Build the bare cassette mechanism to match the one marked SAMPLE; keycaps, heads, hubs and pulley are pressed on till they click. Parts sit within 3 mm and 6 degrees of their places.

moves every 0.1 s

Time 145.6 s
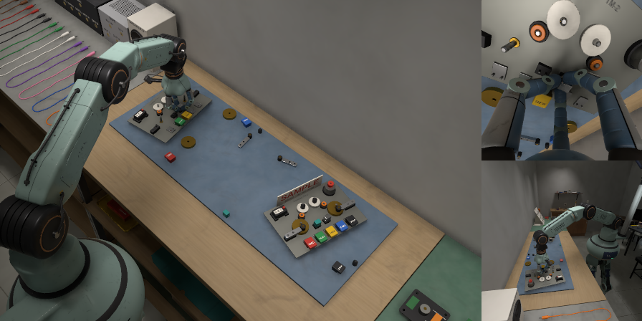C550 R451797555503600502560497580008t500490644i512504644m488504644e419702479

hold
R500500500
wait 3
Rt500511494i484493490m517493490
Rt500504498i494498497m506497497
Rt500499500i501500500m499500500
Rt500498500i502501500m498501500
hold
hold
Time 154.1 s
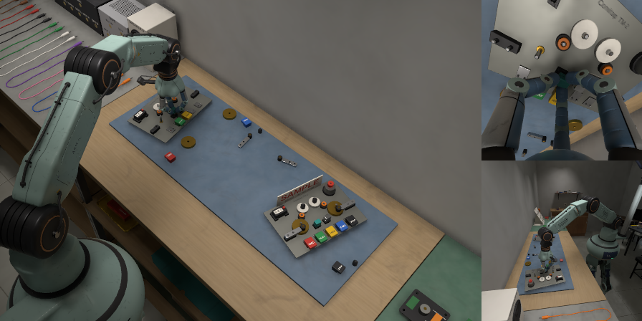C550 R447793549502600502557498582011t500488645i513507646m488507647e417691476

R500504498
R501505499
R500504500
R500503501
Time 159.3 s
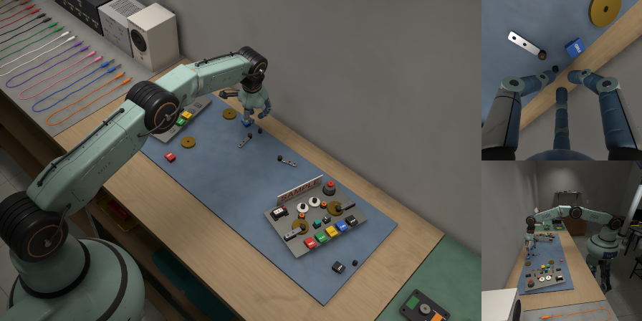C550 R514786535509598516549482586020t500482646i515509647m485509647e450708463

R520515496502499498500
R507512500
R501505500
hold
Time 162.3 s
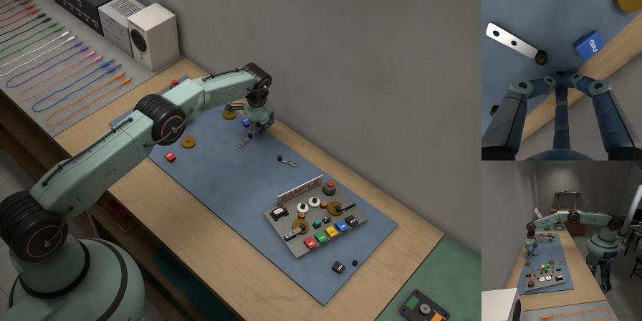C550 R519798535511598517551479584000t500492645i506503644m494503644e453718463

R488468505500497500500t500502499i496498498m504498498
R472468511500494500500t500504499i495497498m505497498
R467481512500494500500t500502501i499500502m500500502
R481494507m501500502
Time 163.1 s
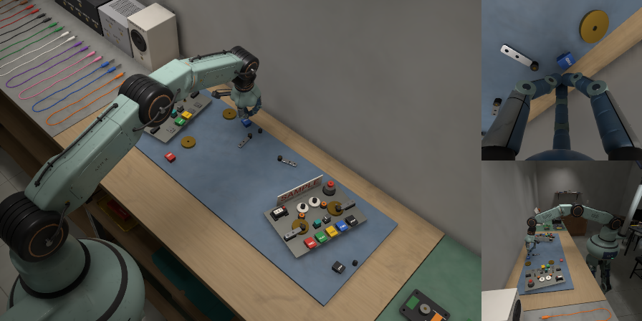C550 R508787539509598519544479588000t500492647i507504647m493504647e447704464

Ri494496497
R500500500t500504498i495497497m505497497
Rt500498499i501500499m499500499
Rt500491500i508505500m492505500
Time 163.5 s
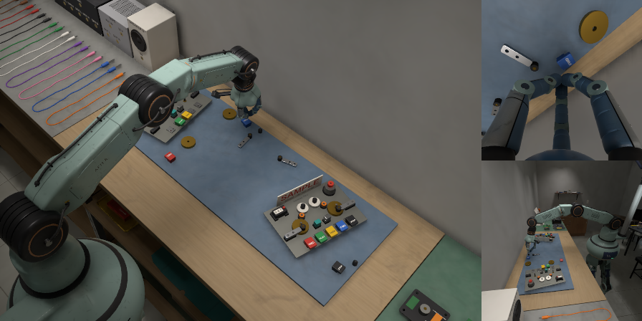C550 R508787539509598519544479588000t500492647i507504647m493504647e447704464

Rt500488500i511507500m489507500
Ri510506500
hold
hold
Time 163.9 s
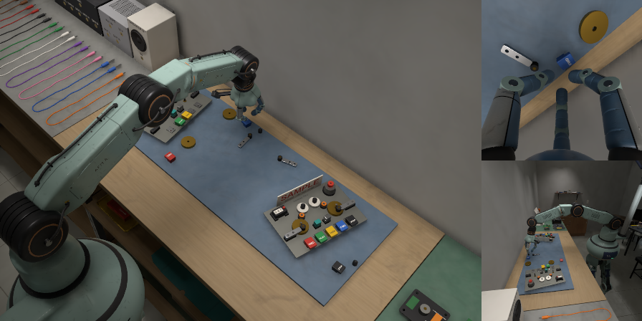C550 R508787539509598519544479588024t500480647i517510646m483510647e447704464

hold
R502501499500496499500
R508503497498488497500
R513505495496477494500
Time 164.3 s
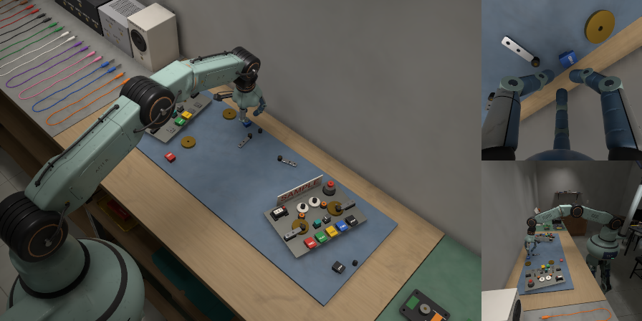C550 R511788538510598518531480593025t500480647i518510646m482510647e448705464

R517506493494465491500
R518506493493460489500
R517506493494466491500
R513504495496476494500
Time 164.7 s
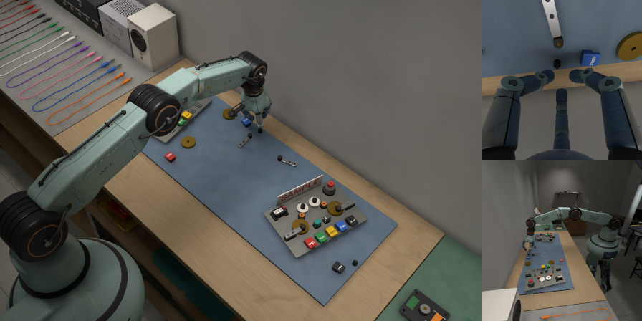C550 R518790535514598515479488597025t500480647i518510646m482510647e451711464

R507503497498488497500
hold
hold
R500508501500502500500
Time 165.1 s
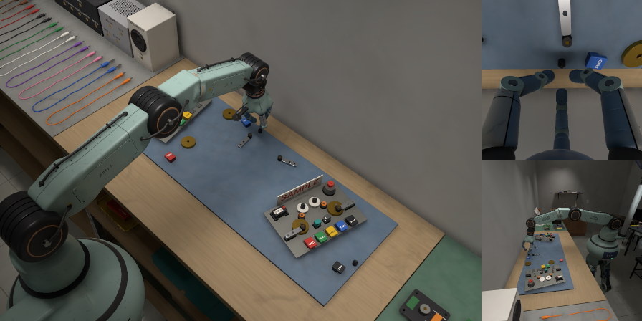C550 R519791535515598515473489596025t500480647i518510646m482510647e451712463

R501517501500503500500
R501521501
R500520501500501500500
R499515500500501500500
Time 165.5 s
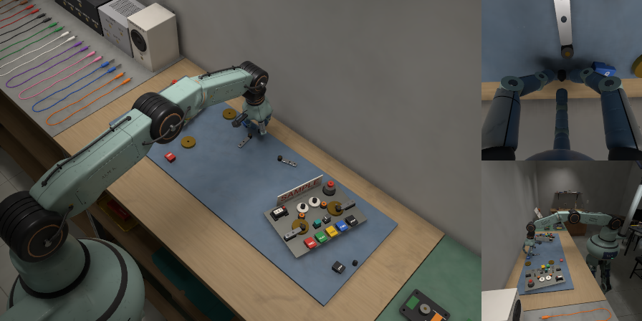C550 R519799535515598514475490596025t500480647i518510646m482510647e452718464

R500509500
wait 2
R500500500
hold
Rt500506500i496498500m504497500
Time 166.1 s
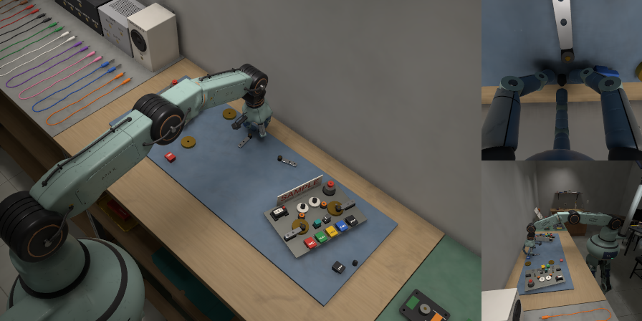C550 R519801535515598515476489596025t500480647i518510646m482510647e452719464

hold
Rt500506500i496498500m504497500
Rt500506500i496497500m505497500
Rt500506500i496497500m505498500
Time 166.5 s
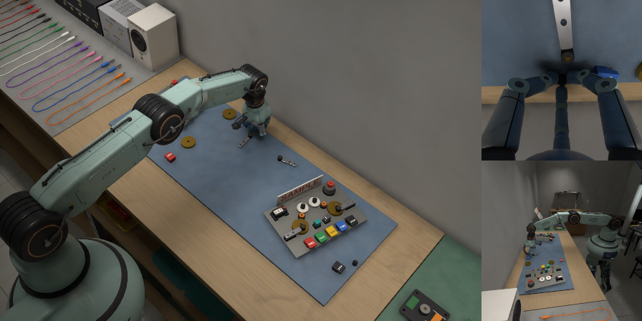C550 R519801535515598515476489596014t500487647i514508647m487507647e452719464

Rt500506500i496497500m505497500
Rt500502498i498499498m503498498
Rt500505496i493496496m507496495
Rt500508495i489494494m511494493
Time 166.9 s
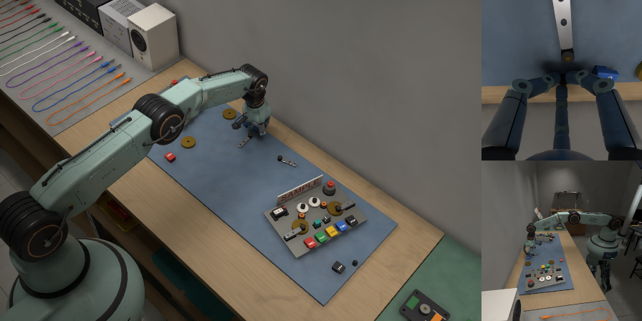C550 R519801535515598515476489596011t500489647i513507647m488507647e452719464

Rt500509495i489494494m511494493
R500499500m511494494
R500493500t500508496
R499485501
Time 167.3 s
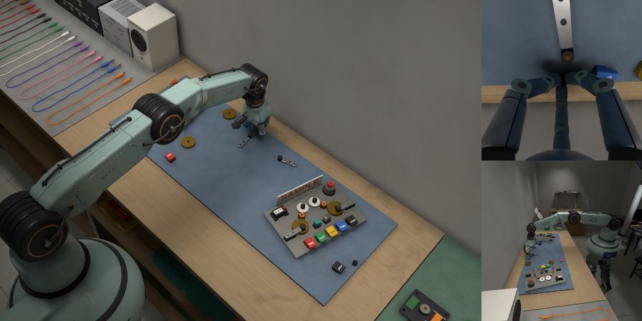C550 R519801535515598514476489596008t500490646i512507646m489506646e452718464

R493473503500498500500
R483465507499496500500
R465471514499493500500
R449484520499491500500
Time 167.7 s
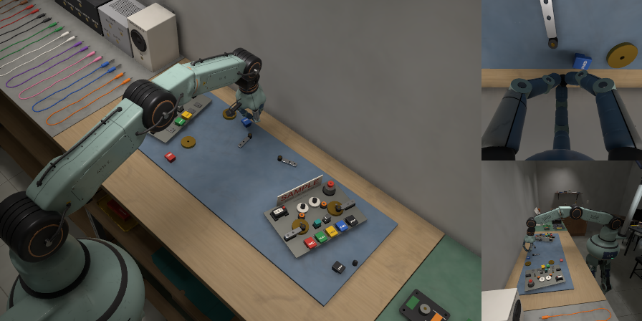C550 R514789537515598515471490595008t500490646i512507646m489506646e447706465

R442494523499489500500
R440498524500487501500
R439500524500486501500
R440500523500486501500
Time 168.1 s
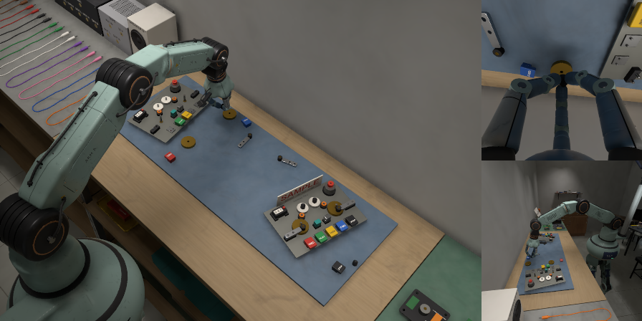C550 R485786548511598517453490588008t500490646i512507646m489506646e433695470

R439500524500486501500
R440500524500487500500
R441500523500487500500
R442500523500488501500
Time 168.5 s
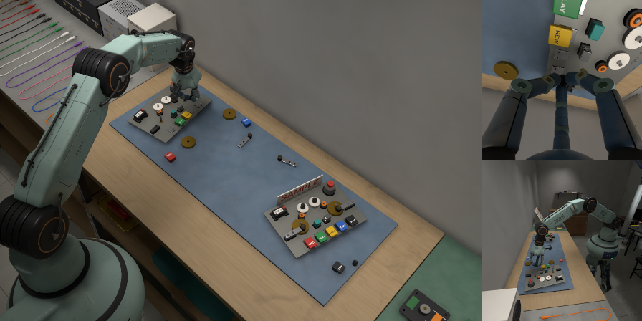C550 R459786558508598519436490576008t500490646i512507646m489506646e421691474

R447503521500490501500
R455506518501493500500
R471510512501496500500
R487512505500497501500
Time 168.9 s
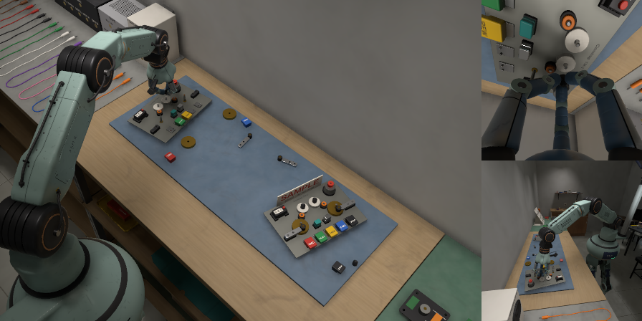C550 R440789566506598520428490569008t500490646i512507646m489506646e412692478

R496509501
hold
hold
hold
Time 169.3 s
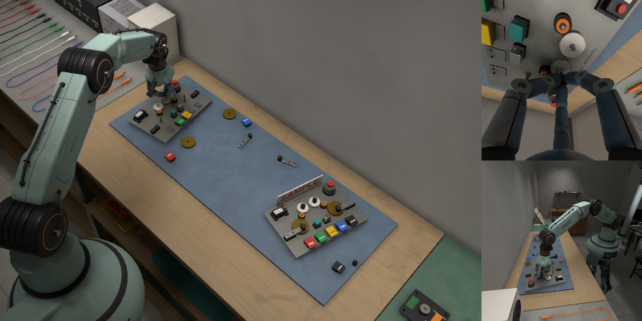C550 R439791566504598520427490568008t500490646i512507646m489506646e412694479

hold
R501501499502500500500
R501502498504500501500
R502502497506500501500t500507497i489494494
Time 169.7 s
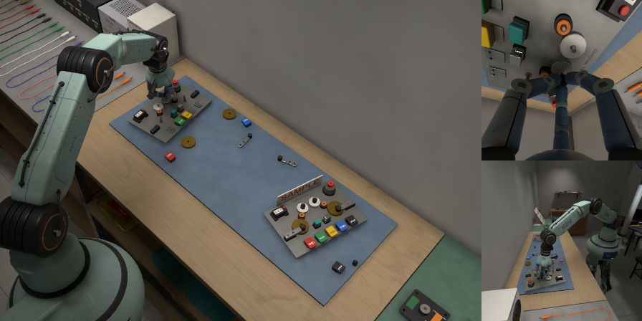C550 R439791566504597523427487567008t500490646i512507646m489506646e412692478

R502502497506501501500
R501503498504501501500
R501504499
R501504500
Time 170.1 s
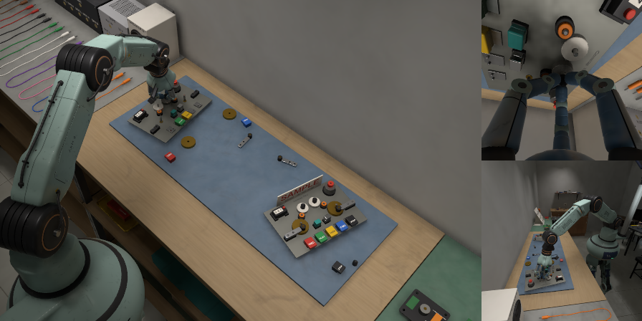C550 R439793565503596529428482567009t500490646i512507646m489506646e412690477

R500505500
R500504500
R500503500
R500502500
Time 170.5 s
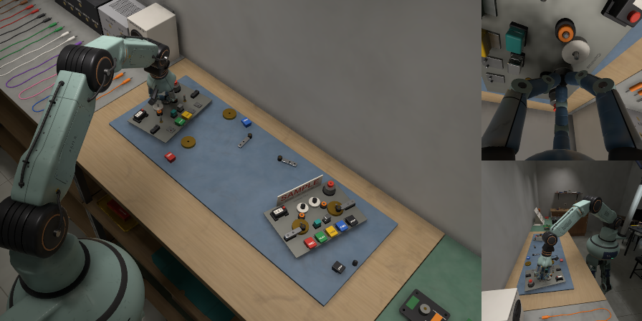C550 R439794565503596528428482567009t500490646i512507646m489506646e413691477

hold
hold
R500502500t500512493i483490489m518492489
R500504500t500517490i477487484m523488484
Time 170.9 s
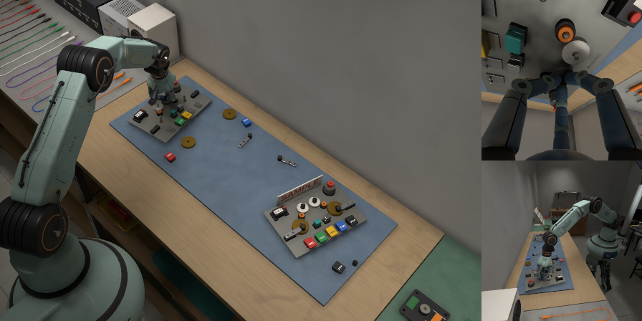C550 R439795565503596529428482567008t500490646i511507646m489506646e412691477

R500507500m524488483
R500509500i477487484
R500510500m523488484
R500512500
